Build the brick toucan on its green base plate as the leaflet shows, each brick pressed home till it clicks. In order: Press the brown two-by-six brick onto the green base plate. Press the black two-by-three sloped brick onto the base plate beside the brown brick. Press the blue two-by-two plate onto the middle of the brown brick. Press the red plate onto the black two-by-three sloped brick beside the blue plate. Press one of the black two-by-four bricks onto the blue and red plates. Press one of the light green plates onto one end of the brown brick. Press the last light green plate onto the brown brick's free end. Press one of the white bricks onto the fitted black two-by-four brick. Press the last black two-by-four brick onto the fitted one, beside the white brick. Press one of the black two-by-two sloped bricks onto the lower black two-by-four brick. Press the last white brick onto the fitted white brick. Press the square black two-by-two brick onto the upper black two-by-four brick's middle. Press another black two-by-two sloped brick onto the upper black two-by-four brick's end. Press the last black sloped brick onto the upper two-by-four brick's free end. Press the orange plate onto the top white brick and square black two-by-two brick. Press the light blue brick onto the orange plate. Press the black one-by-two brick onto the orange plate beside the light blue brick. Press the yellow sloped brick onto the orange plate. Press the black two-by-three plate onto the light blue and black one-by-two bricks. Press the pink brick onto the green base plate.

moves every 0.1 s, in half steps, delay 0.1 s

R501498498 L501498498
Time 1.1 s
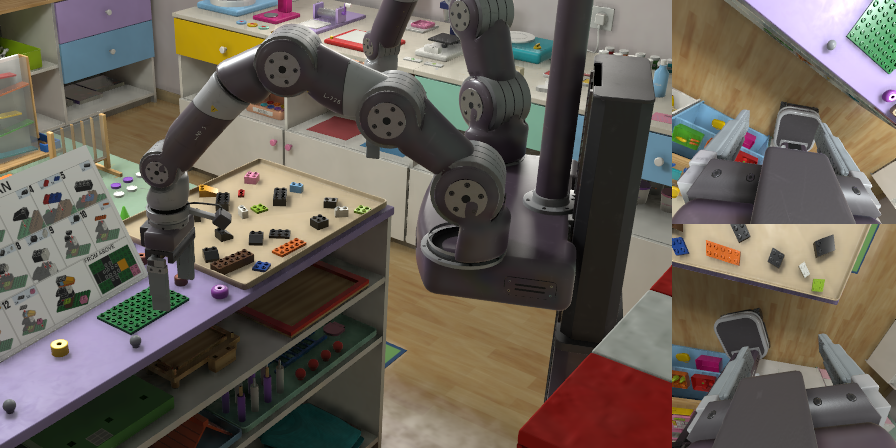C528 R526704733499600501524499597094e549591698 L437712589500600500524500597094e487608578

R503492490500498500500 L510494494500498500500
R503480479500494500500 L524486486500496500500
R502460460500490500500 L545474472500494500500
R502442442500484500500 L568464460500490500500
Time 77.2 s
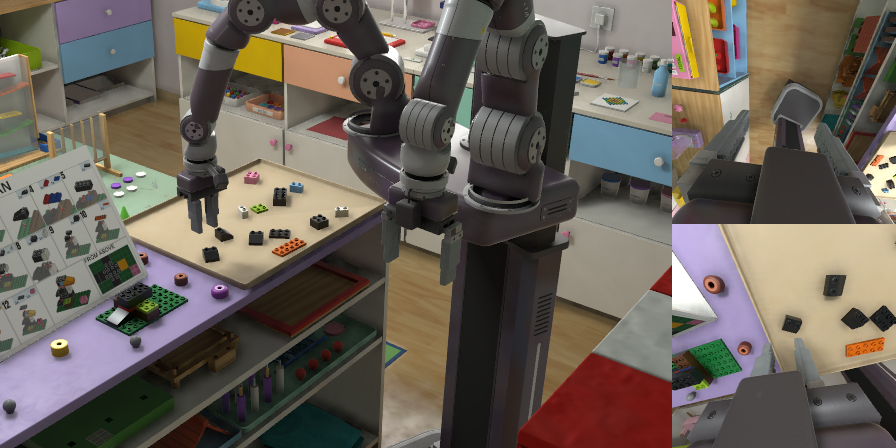C528 R434737700500600499570500572030e464618696 L535683560500600500424500564094e562573596

R538506601502508501500
R538506601503506499500
R537506598503506499500
R537504598502508501500
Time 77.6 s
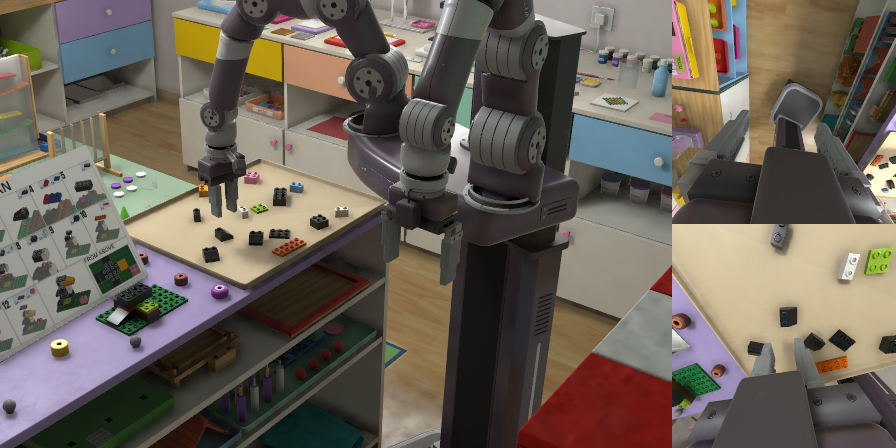C528 R442739722500600499574501568030e467618711 L535683560500600500424500564094e562573596

R538504601502508501500
R538506601503506499500
R536506600503506499500
R537508598501508498500
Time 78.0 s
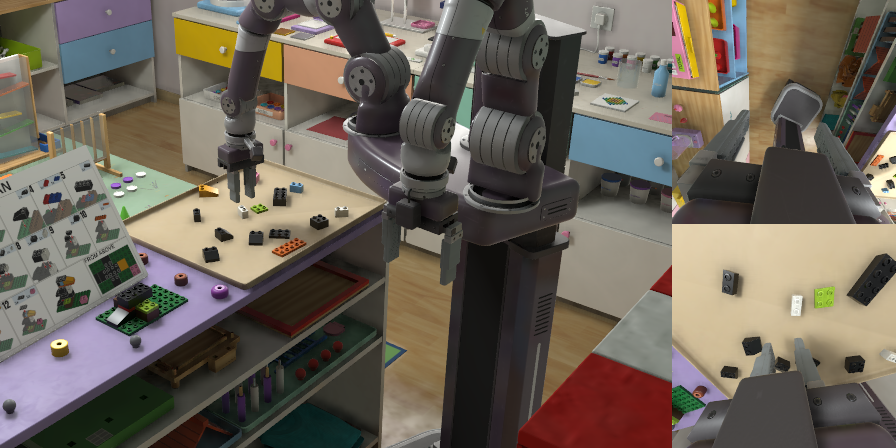C528 R450740744500600499577501564030e473620725 L535683561500600500424500564094e562573596

R533518589
R527528572503504499500
R516534545
R508534518502502501500
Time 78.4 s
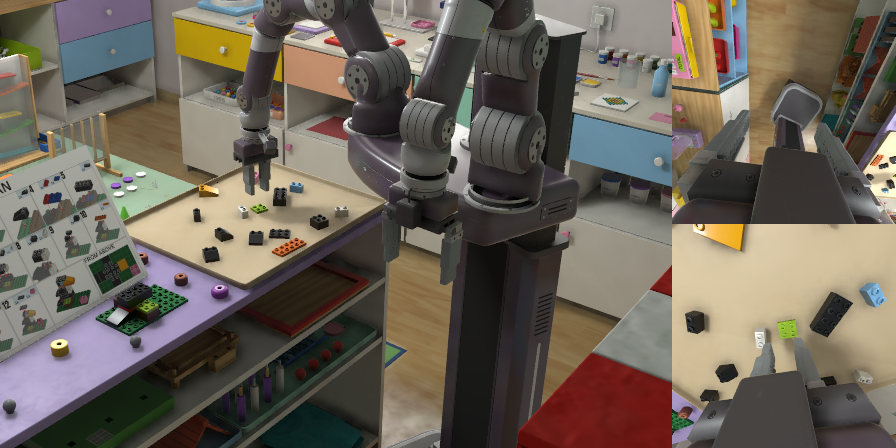C528 R457745761500600499580500560030e478625738 L535683561500600500424500564094e562573596

R503520506
hold
hold
hold
hold
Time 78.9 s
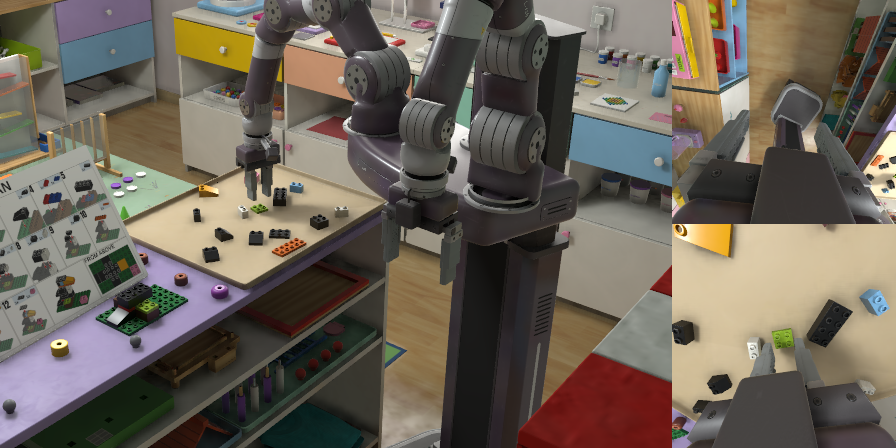C528 R457749763500600500580500560030e478630740 L535683561500600500424500564094e562573596

R501498498
hold
R500498496
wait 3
R500512500
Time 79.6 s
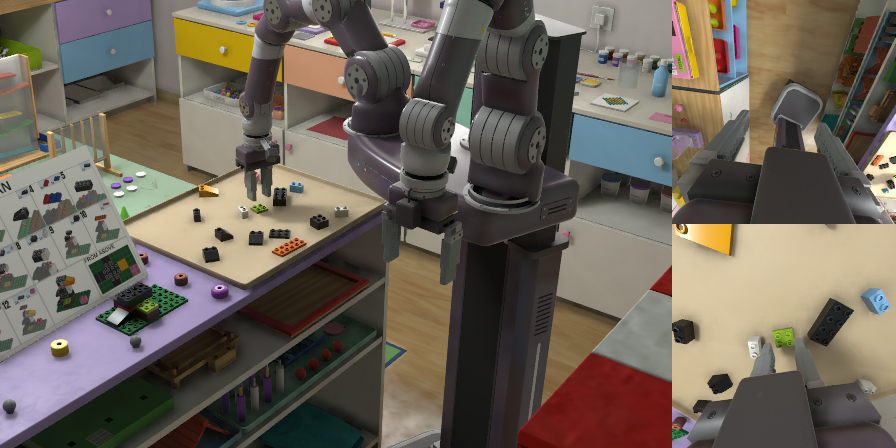C528 R457749762500600500580500560030e478630740 L535683561500600500424500564094e562573596

R499526502500502500500
R500530500
R502524501
R503514499
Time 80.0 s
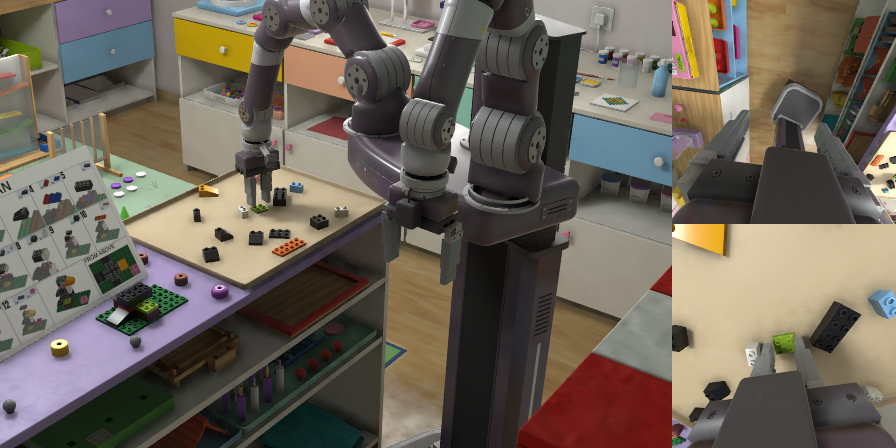C528 R457754763500600500580500559030e477634741 L535683561500600500424500565094e562573596

hold
hold
R501498498500500500483
R501498498
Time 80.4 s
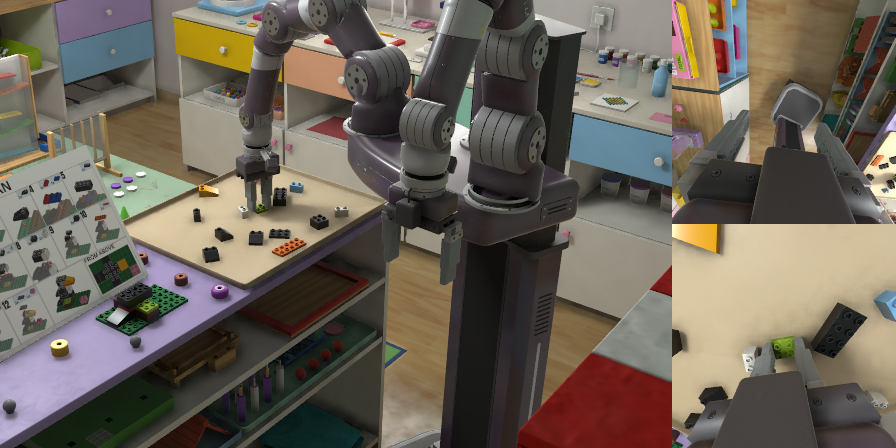C528 R457756763500600500581500559030e477636741 L535683561500600500424500564094e562573596

hold
hold
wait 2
R501474498
R500450496
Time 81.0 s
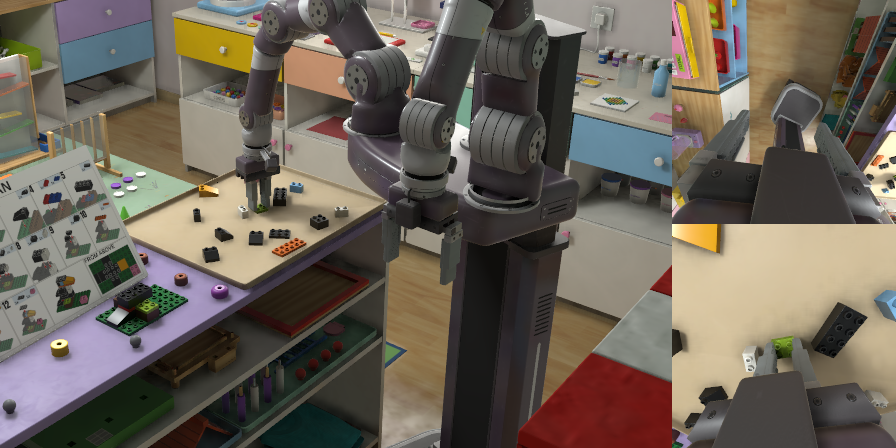C528 R457756763500600500581500559024e477636741 L535683561500600500424500564094e562573596

R488440475500498500500
R477442451500496500500
R464460428500494500500
R455480411498492499500
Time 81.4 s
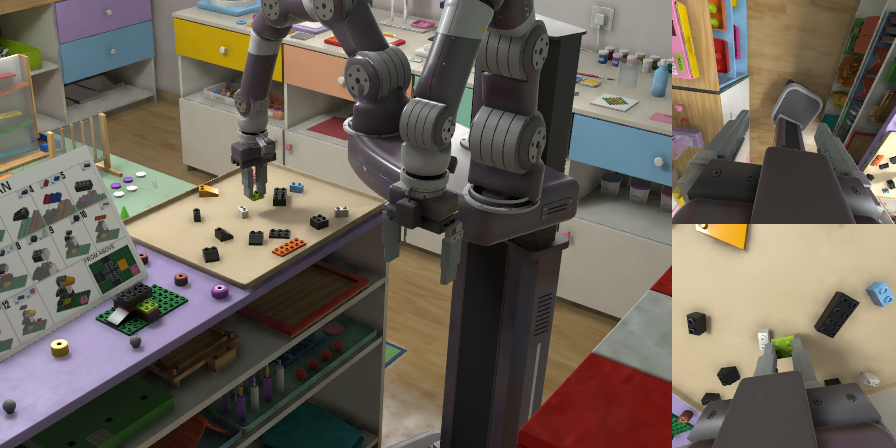C528 R454744757500600500580500560024e477625736 L535683561500600500424500564094e562573596

R450490404498492499500
R451492402500492500500
R453492403499492502500
R451492402497492501500
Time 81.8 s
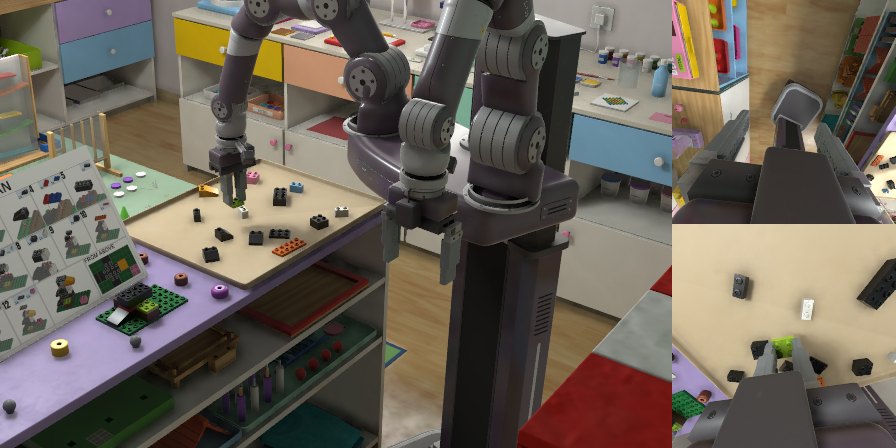C528 R443741737501600501576499565024e469621722 L535683561500600500424500565094e562573596

R450492404497494501500
R450492404499494502500
R453492403499492502500
R452492405497492501500
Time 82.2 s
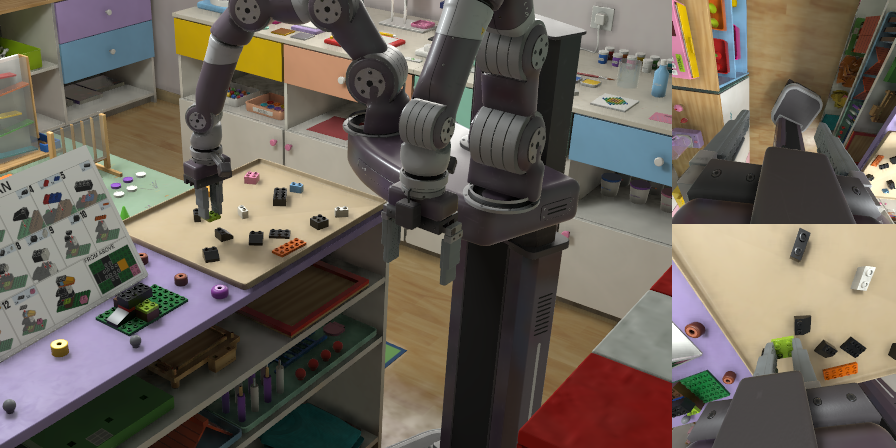C528 R432740716500600501573499569024e463621707 L535683560500600500424500565094e562573596

R450490404498492499500
R452492405500492500500
R450492404499492502500
R451492402497492501500
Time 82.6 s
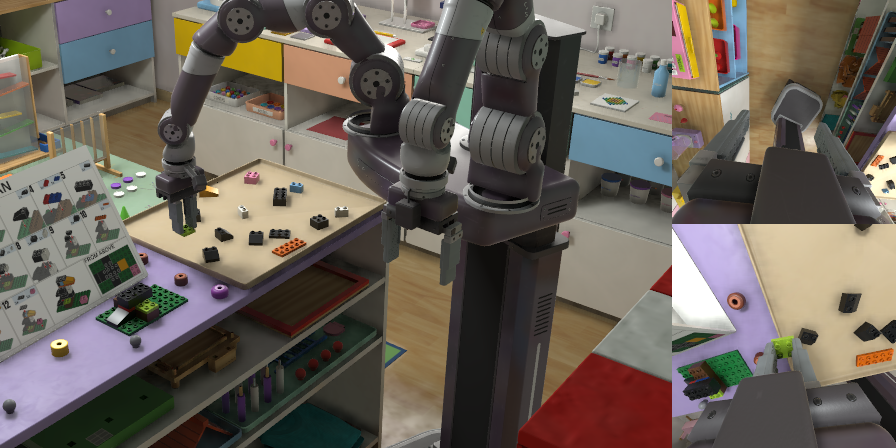C528 R421738695501600501568499573024e458622693 L535683560500600500424500565094e562573596

R451492402497492501500
R450492404499492502500
R450492404499492502500
R451494407497492501500
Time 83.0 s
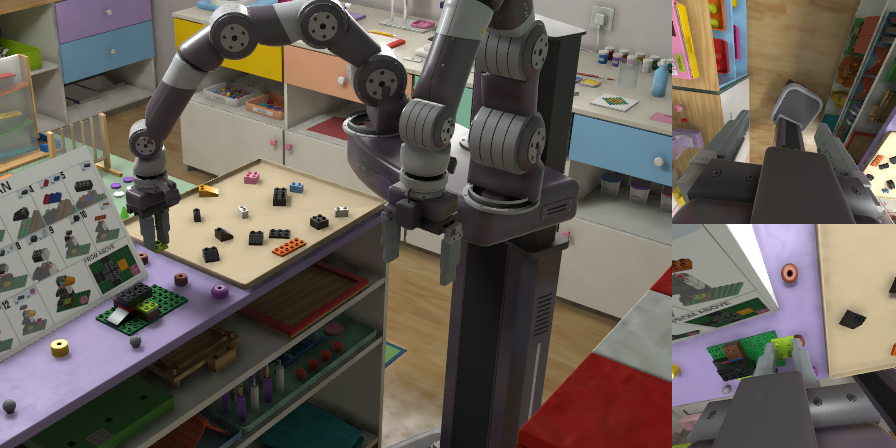C528 R410736674501600501564499577024e455627681 L535683560500600500424500565094e562573596

R455502411497494501500
R459514421499494502500
R473534446
R486546472
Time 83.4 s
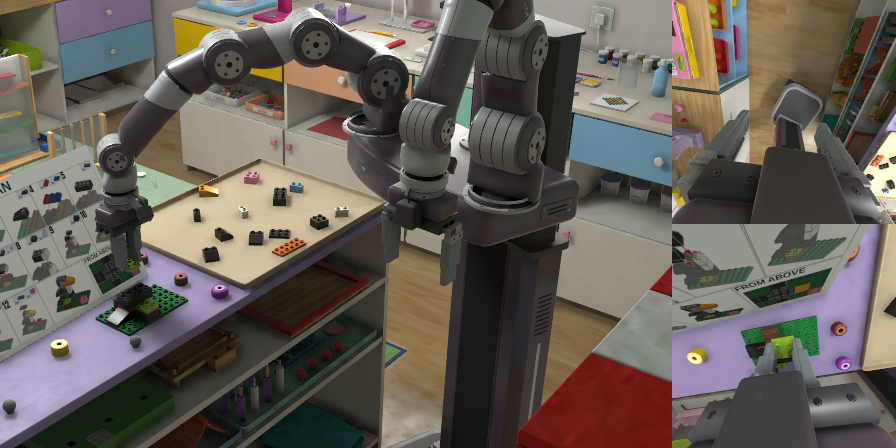C528 R400737654501600501560499580024e452637670 L535683560500600500424500565094e562573596

R495544488
R499534497
R500518500
R502506501
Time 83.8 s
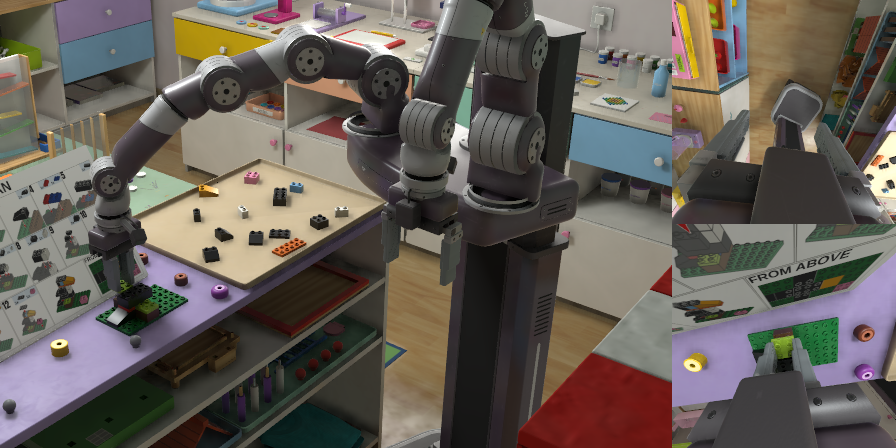C528 R398746650500600500559500581024e450648668 L535683560500600500424500565094e562573596

R502500501
hold
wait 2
R504498502
hold
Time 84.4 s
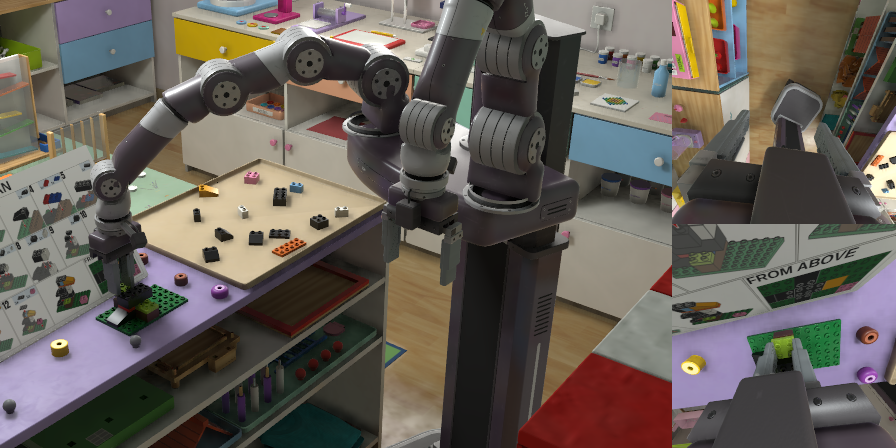C528 R398747650500600500559500581024e450648668 L535683560500600500424500564094e562573596

hold
R504500500
R505504498498500499500
R505506498
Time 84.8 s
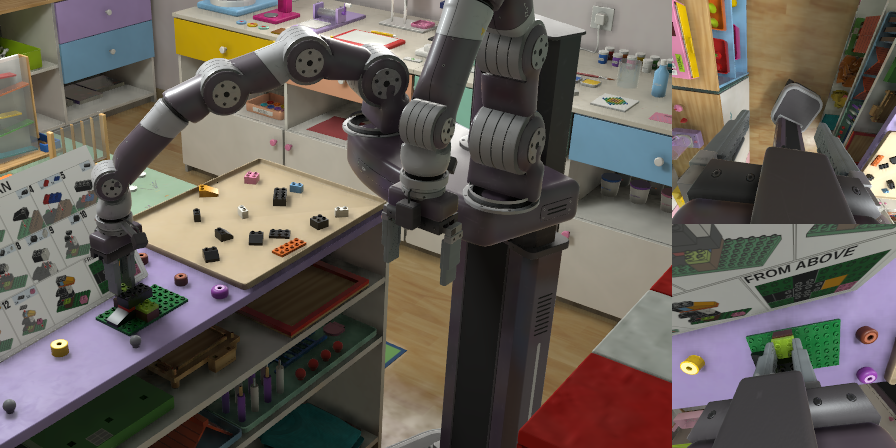C528 R398747650500600500559500581024e451648668 L535683560500600500424500564094e562573596

R505506498
R504504500
R504504502
R500502500
